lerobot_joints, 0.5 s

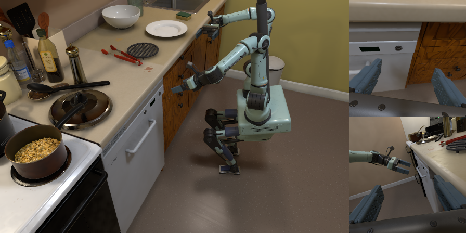R joints -5 -27 -11 118 67 74 80, 259 -113 959, 31 95 -7, 94 -32 -12, 94. L joints 73 -32 31 115 72 64 78, 360 267 849, 74 -34 -58, -46 -89 -6, 94. Torso joints 19. Camera 223 1426 1640, 11 -75 -65, -99 -14 0
{"right_j1.pos": -5.5, "right_j2.pos": -26.7, "right_j3.pos": -10.7, "right_j4.pos": 118.4, "right_j5.pos": 66.7, "right_j6.pos": 74.3, "right_j7.pos": 79.8, "right_grip.pos": 100, "left_j1.pos": 73.1, "left_j2.pos": -32.4, "left_j3.pos": 31.0, "left_j4.pos": 115.1, "left_j5.pos": 72.0, "left_j6.pos": 63.6, "left_j7.pos": 78.0, "left_grip.pos": 100, "t1.pos": 18.6}

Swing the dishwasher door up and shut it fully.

{"done": true}
